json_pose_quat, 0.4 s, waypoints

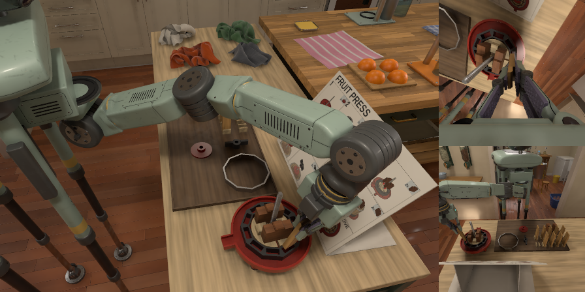R 579 -508 178, -7 13 -99, 12 -98 -13, 11. Base. Camera 301 -699 702, 30 64 -71, 91 -42 0
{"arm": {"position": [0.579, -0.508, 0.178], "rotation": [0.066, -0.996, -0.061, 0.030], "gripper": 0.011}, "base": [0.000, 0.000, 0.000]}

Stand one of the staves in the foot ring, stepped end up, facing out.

{"arm": {"position": [0.579, -0.509, 0.173], "rotation": [0.066, -0.995, -0.060, 0.032], "gripper": 0.000}, "base": [0.000, -0.001, 0.000]}
